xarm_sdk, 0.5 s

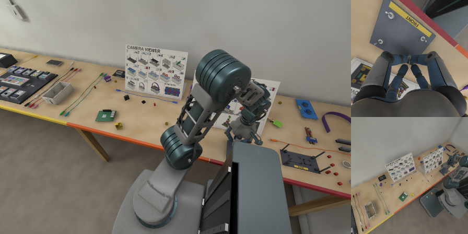R -225 -373 59, 0 1 -100, 98 -20 0, 18, tips 0 -18 157, 18 0 157, 0 18 157, -18 0 157. Base. Head -74 50. Camera -40 89 720, 17 -61 -77, -96 -27 0
arm.set_servo_cartesian([-225.1, -372.7, 58.6, -179.8, -0.3, 78.4])
arm.set_gripper_position(94)
arm.move_thumb(0.0, -18.3, 157.1)
arm.move_index(18.3, 0.0, 156.9)
arm.move_middle(0.0, 18.4, 156.8)
arm.move_ring(-18.3, 0.0, 156.9)
base.move(0.0, 0.0, 0.0)
head.move(-74.4, 50.3)

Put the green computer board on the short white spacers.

arm.set_servo_cartesian([-225.8, -373.0, 76.8, -180.2, -0.5, 78.4])
arm.set_gripper_position(110)
arm.move_thumb(0.0, -19.7, 157.9)
arm.move_index(19.9, 0.0, 157.2)
arm.move_middle(0.0, 20.2, 157.2)
arm.move_ring(-20.2, 0.0, 157.4)
base.move(-0.1, 0.0, 0.0)
